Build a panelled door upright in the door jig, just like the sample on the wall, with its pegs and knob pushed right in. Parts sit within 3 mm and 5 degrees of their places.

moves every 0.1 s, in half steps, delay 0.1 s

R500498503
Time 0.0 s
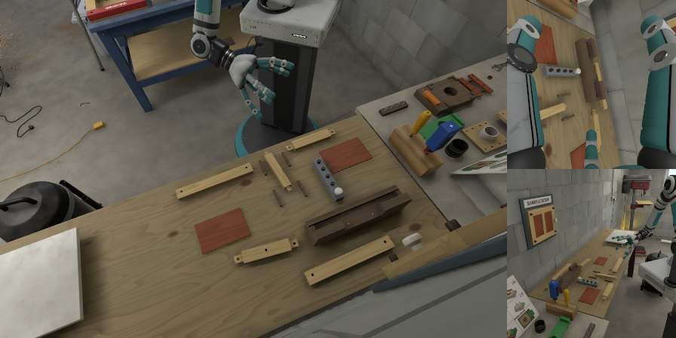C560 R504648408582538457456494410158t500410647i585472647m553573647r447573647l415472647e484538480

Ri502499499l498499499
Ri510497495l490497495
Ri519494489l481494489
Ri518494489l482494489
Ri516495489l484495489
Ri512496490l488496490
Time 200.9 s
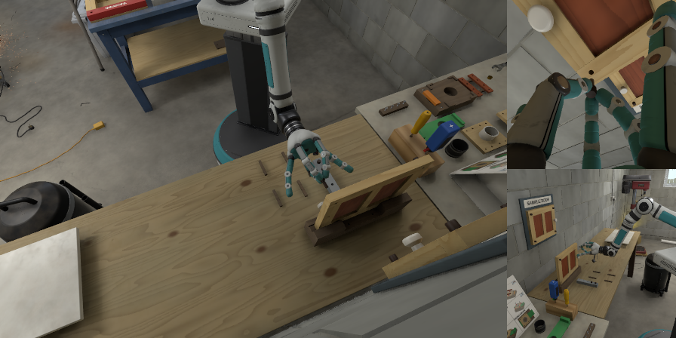C560 R532659337535501406500400499010t500487646i597469642m508510646r493511646l410470645e494570444

hold
hold
hold
R500498500500502500500
R501498496500504500500
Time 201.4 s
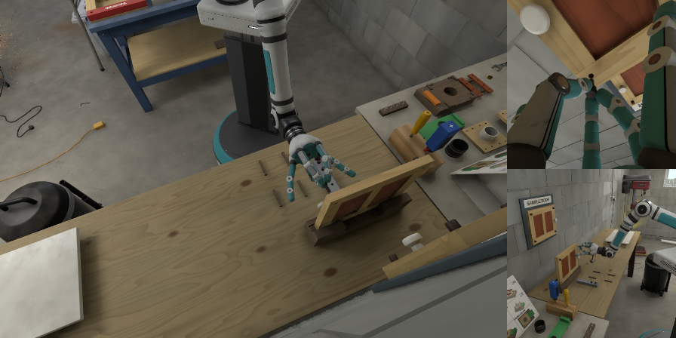C560 R533660334535498406499400502010t500487646i597469642m508510646r493511646l410470645e495573442

R503496494500504500500
R503496494
R503496494
R501498496
R501498499
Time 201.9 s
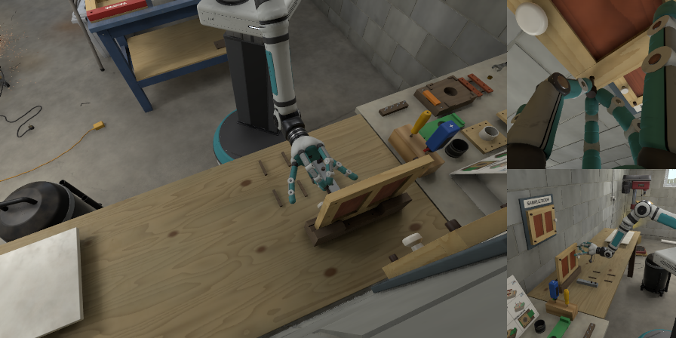C560 R534660332533498406499400502010t500487646i597469642m508510646r493511646l410470645e496574442

R501498499
R500496497
R500496497
hold
hold
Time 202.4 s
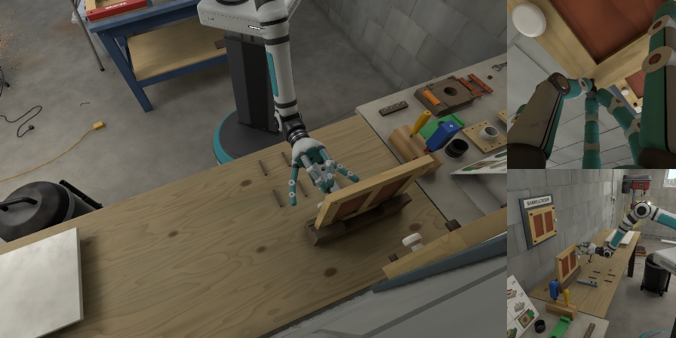C560 R534660331533498406499400502010t500487646i597469642m508510646r493511646l410470645e496575442

Rm496497498l501501500
hold
hold
R501496499
R503496494
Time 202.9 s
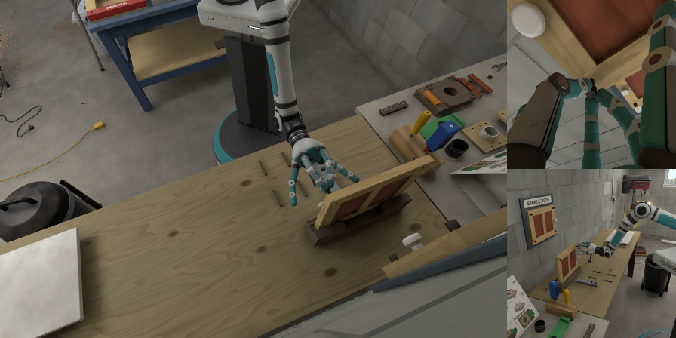C560 R534660330533498406499400502010t500487646i597469642m508511646r492511646l411471645e496575442

R504498490
R504496490
R503496491
R503498494
R501498496
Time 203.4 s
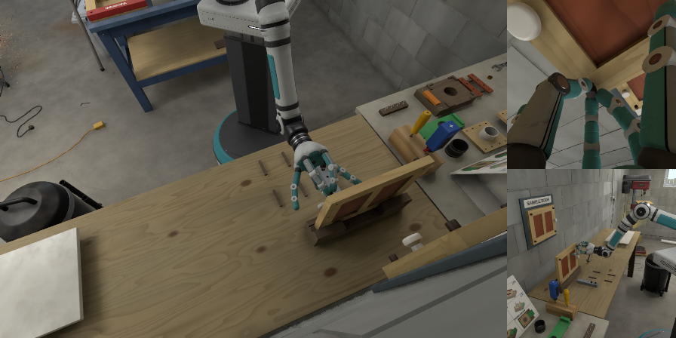C560 R535660327533498406499400502010t500487646i598469642m508511646r492511646l411471645e496576441

R501496496
hold
hold
hold
hold
hold
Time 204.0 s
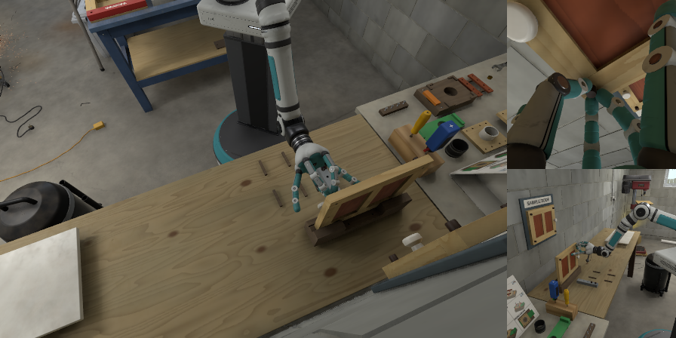C560 R536660326533498406499400502010t500488646i598468642m508511646r492511646l411471645e496577441

R500496503
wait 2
Rt500504497i501499499m497497498r502496497
Rt500501499i501500500m499499499r501499499
Rt500499500m500501500r500501500
Rm501501500r500501500
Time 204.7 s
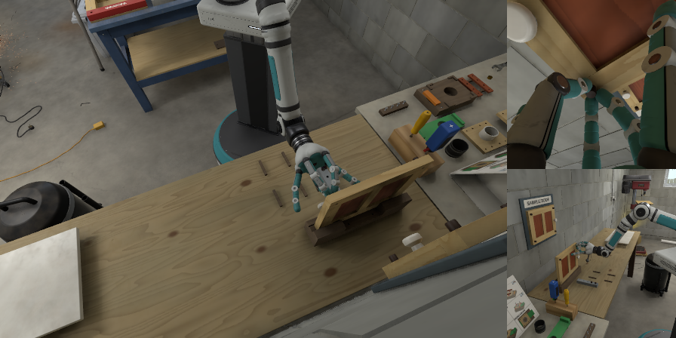C560 R536660326533498406499400502010t500487646i597468642m508511646r492511646l411471645e496577441

Rt500499500m501501500
Rt500499500i499500501m501501500r499501500
Rt500497500i500500501m502503500r498502500l498499499
Rt500493500i505498496m504505500r496505500l491497495
Ri508497494l487496493
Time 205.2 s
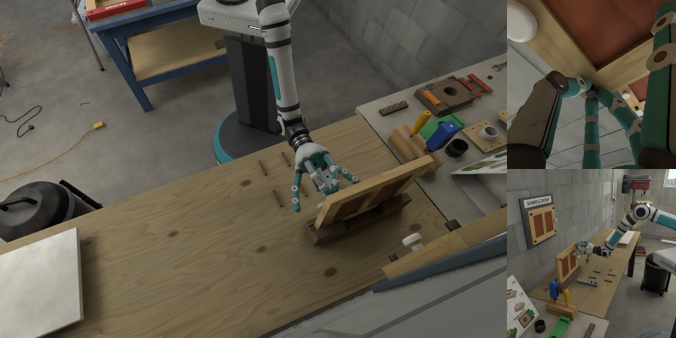C560 R536660326533498406499400502014t500485646i598468641m509512646r491513646l411471645e496577441

Ri512496490l483494490
Rt500498501l486495490
R496498510i506498495l489496491
R492498517i505498496
R491496522i503499497l496499497
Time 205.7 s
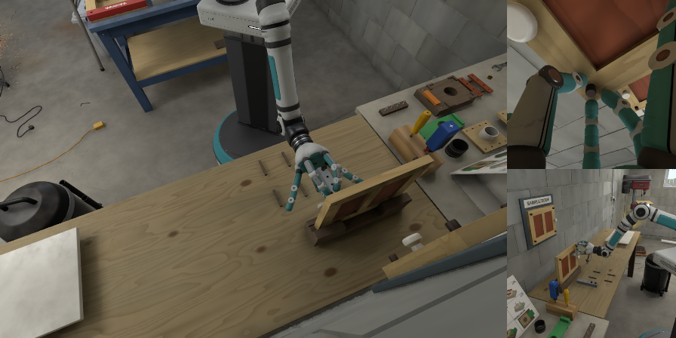C560 R536660327533498406499400502026t500479647i606466636m512517646r488517646l393465634e496577441

R491496524i504499497
R491498524i505498495l496499496
R494496519l497499497
R495498512
R497498506
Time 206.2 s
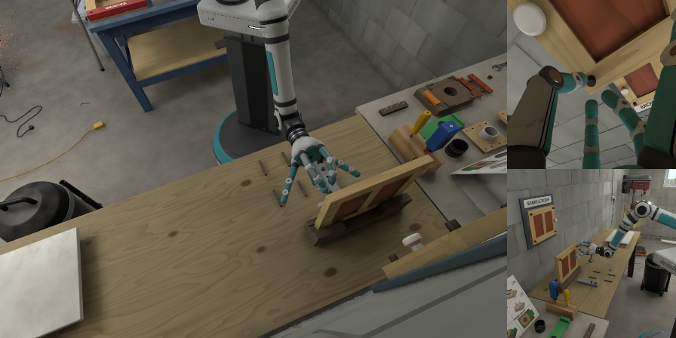C560 R534660332533498406499400502026t500479647i611464630m513517646r488517646l389464631e496574442

hold
hold
Rt500497500i502500498m501502500r498502500l499500498
Rl504501504
hold
Rm501502501
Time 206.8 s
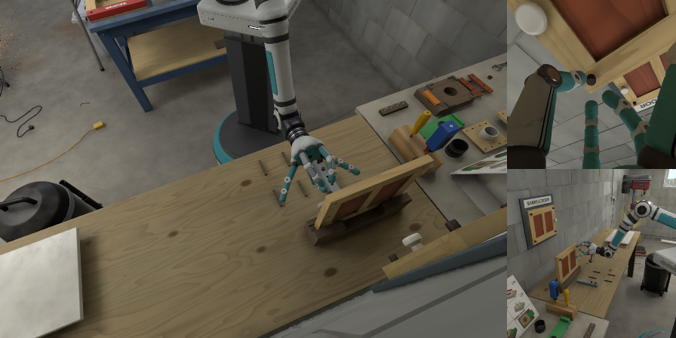C560 R534660332533498406499400502030t500476647i614463628m513518646r486519646l388464630e496573442

Rl504501504
Rm501501500l504502504
Rl504502504
Rl504502504
Rl505501504
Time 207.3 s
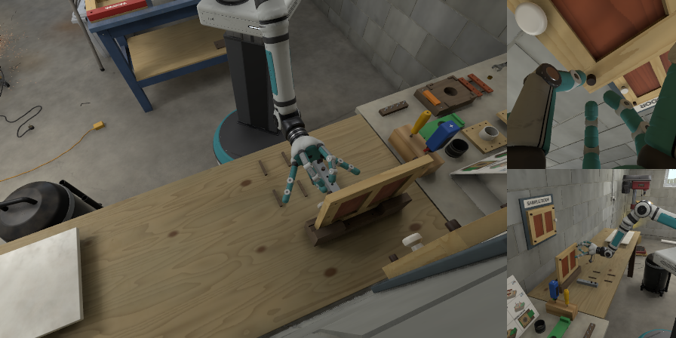C560 R534660332533498406499400502032t500476647i615463627m514520646r486519646l394466636e496573442

Rl505501503
Rl505501503
Rl505502503
R500498503501500499500i497501502l514505508
R504506507514500491500l514505507
R512516511529498481500l514505507
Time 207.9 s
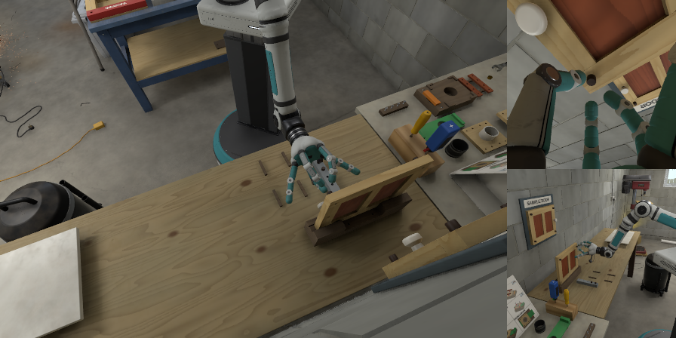C560 R534660332533499406499400501032t500476647i614463628m514520646r486519646l404469642e496573442

R518522519541500473500l515505506
R521528528553504470500l515505505
R518530536558506467500l515504504
R513530542558510467500l515505503
R510530548557516471500l515505503
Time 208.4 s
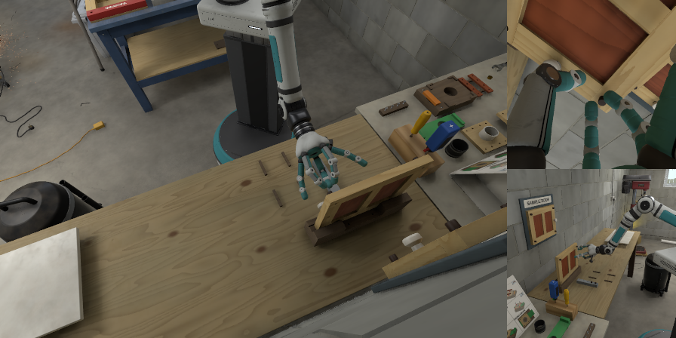C560 R538667337534525409477409467032t500476647i611464630m514520646r486519646l424476651e497565447

R509532552556520472500l515505502
R509534552554524474500l515505501
R508538553556526478500l515505500
R509542555556526484500l515505500
R508544556553524492500l515505499
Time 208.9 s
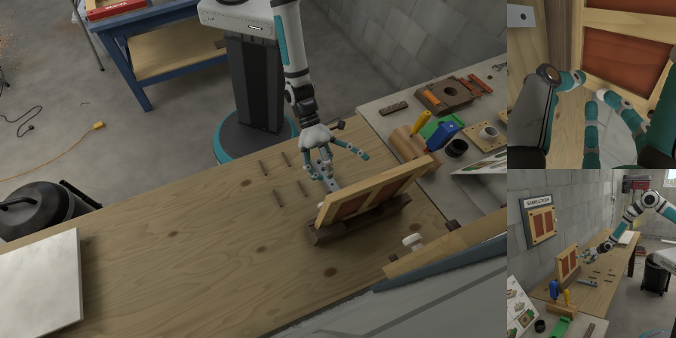C560 R541678351530560426446447435032t500476647i611464630m514520646r486519646l446483654e499557453

R509548558550516502500l515505498
R511550556548510510500l515505497
R509548555547516511500l515504496
R508544553546526510500l514504496
R509540555544536505500l514504495
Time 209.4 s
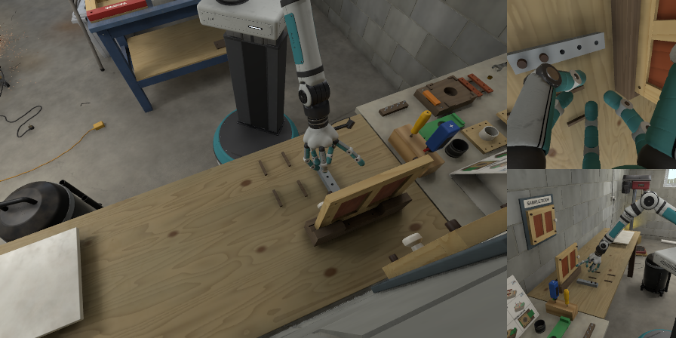C560 R543694368517591461431483429032t500476647i611464630m514520646r486519646l470490651e503560453

R509534555544544505500l514505494
R506528555541548508500l513504494
R505528554537544510500l513504493
R498536534523528508500l512504492
R492540512l512504492
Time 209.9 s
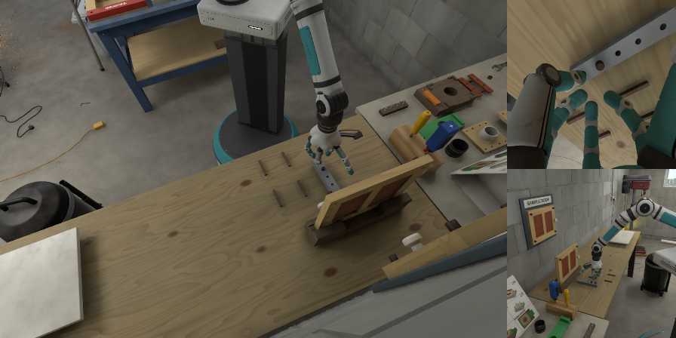C560 R545703382503600493410500456032t500476647i611464630m514520646r486519646l487496644e509569450

R493524502503502500500l511504491
Rl511504491
R499498501l510504490
Rl510503490
Rl509503489
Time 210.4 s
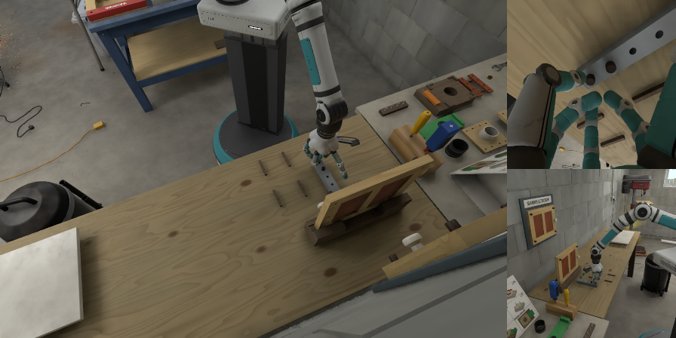C560 R544710385500600501407501464032t500476647i611464630m514520646r486519646l504501632e509574448

Rl509503489
Rl508503489
Rl507502489
Rl505501491
Rl503501493
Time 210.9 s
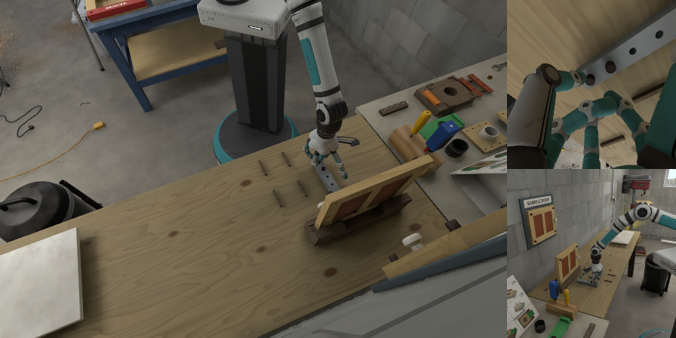C560 R544710385500600501407500464032t500476647i611464630m514520646r486519646l518506615e509574448

Rl501500494
Rm496495500r504495500l501500495
Rl500500495
Rm496495500r504495500l500500495
Rm496495500r504495500l500500495
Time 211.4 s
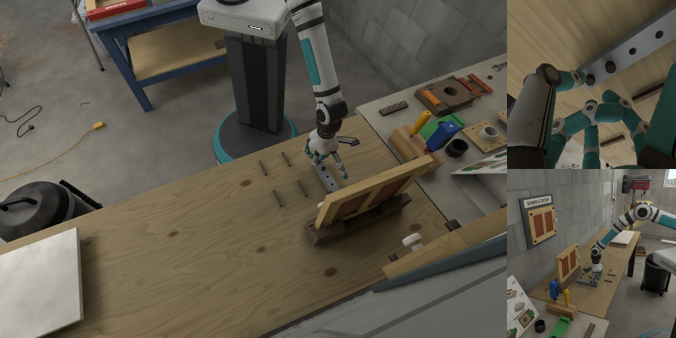C560 R544710385500600501407500464028t500476647i611464630m512517647r488517647l521507606e509574448

Rm496495500r504495500l500500495
Rm497495500l500500495
Rr502497500l499500495
Rl499500495
Rl499500496
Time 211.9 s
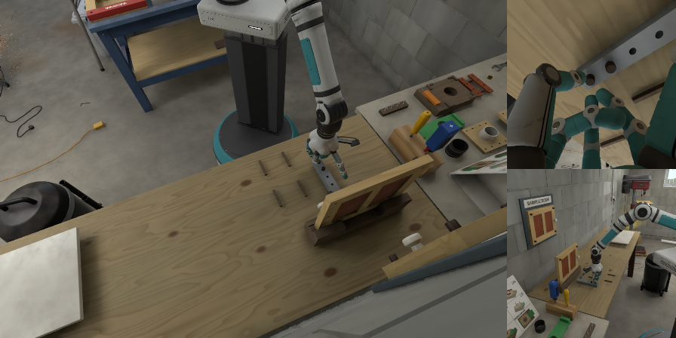C560 R544710385500600501407500464018t500476647i611464630m508511647r492511647l521507598e509574448

Rl499500497
Rl500500498
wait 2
R497506503499500501500
R496514502
R496518502
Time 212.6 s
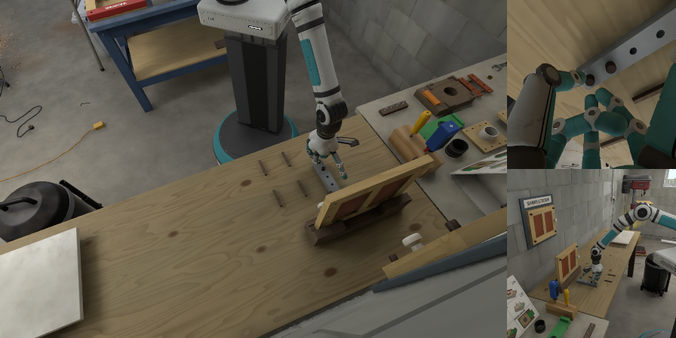C560 R544711385500600500407500464017t500476647i611464630m508510647r493510647l520507593e510575448

R497520500
R500518503
R502512504
R504504504
R506500505
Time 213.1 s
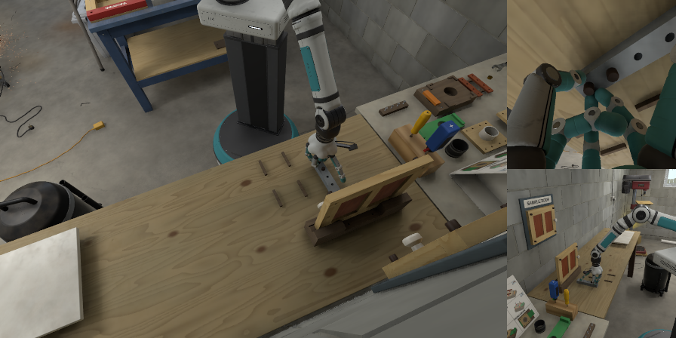C560 R544716385500600500407500464017t500476647i611464630m508510647r493510647l520507593e510579447

hold
hold
Rm499500500
hold
Rt500504501
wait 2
Rt500504500
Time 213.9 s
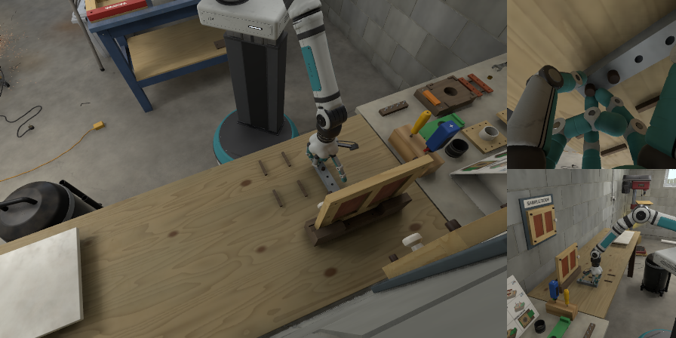C560 R545716385500600500407500464015t500478648i611464630m507510647r493510647l520507593e511579447

Rt500504500
hold
Rt500504500
Rt500504500
hold
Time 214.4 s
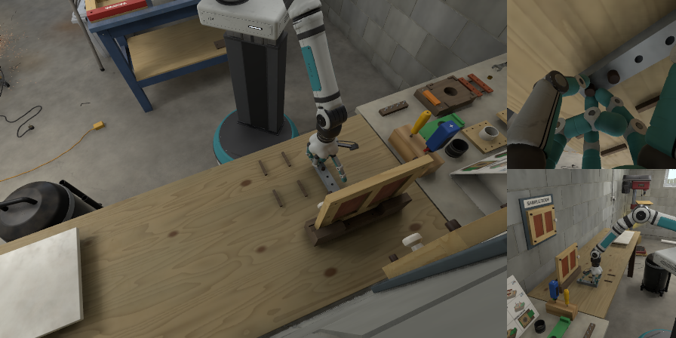C560 R545716385500600500407500464012t500483648i611464630m507510647r493510647l520507593e511579447

Rt500504500
R499502504t500504500
Rt500505499
Rt500507497
Rt500510494
hold
R496500504
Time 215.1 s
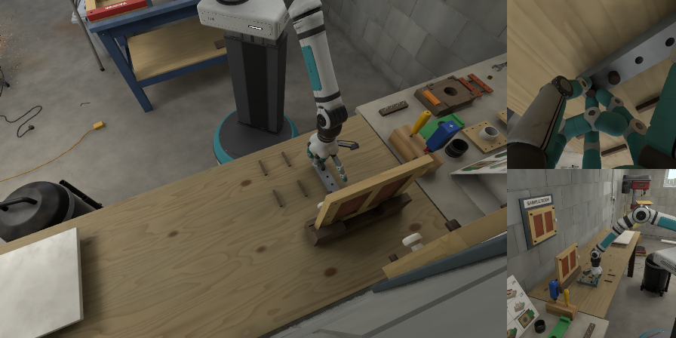C560 R545716385500600500407500464011t500486649i611464630m508511647r493511647l520507593e511579447

R496494504t500505497
R496488504t500508496
R496478502t500509495
R499472501t500508496m499499500
R500472503m500499500
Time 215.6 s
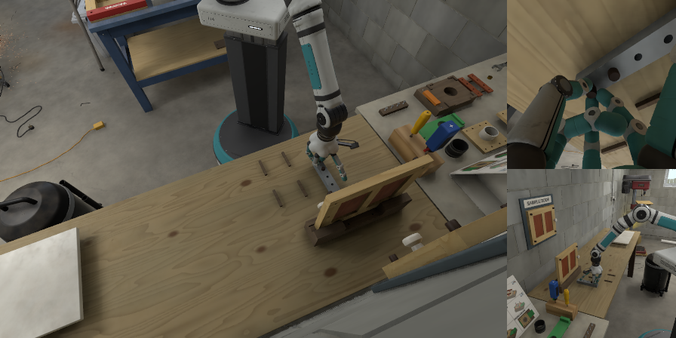C560 R545714385500600500407500464011t500489647i611464630m508512648r492513648l520507593e510577447

R499474504t500506498
R500482503
hold
hold
hold
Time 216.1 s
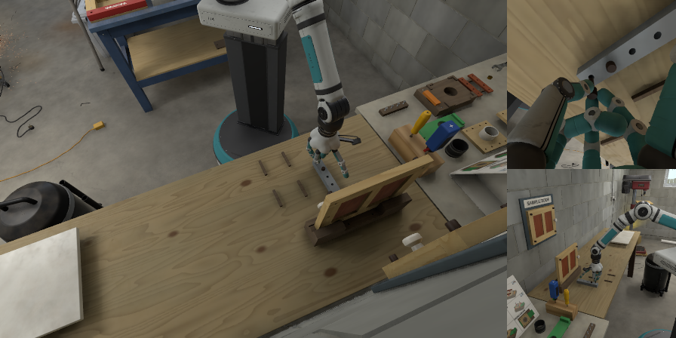C560 R545709385500600500407500464012t500491647i611464630m508513649r491514649l520507593e510573449

R497480492493498496500
R495464479483496492500
R494460465470492486500
R491464454460488482500
R490458449456490483500
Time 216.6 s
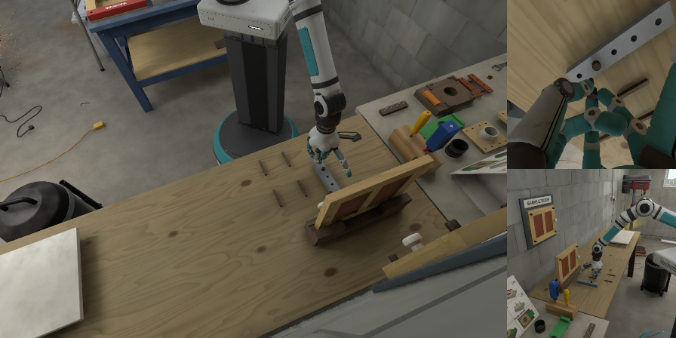C560 R544703380506599487408501460012t500491647i611464630m509513649r490514649l520507593e507567450

R487452452454494482500
R488454451454496482500
R491460448454500482500
R495470441451500482500
R495480435448500485500
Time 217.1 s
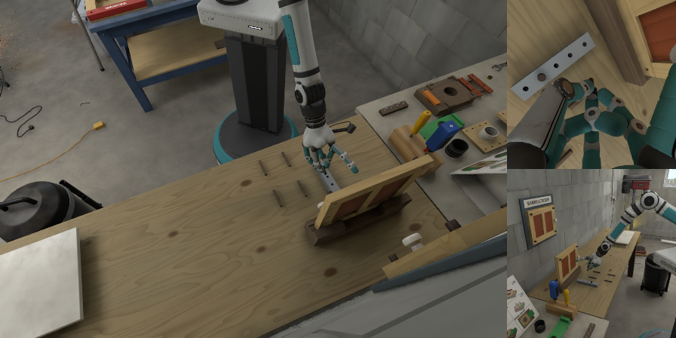C560 R543692364524583449410498456012t500491647i611464630m509513649r490514649l520507593e502559453

R499496434446500488500
R498510432446500491500
R492530438446504493500
R485542448448508498500
R477550463449512499500
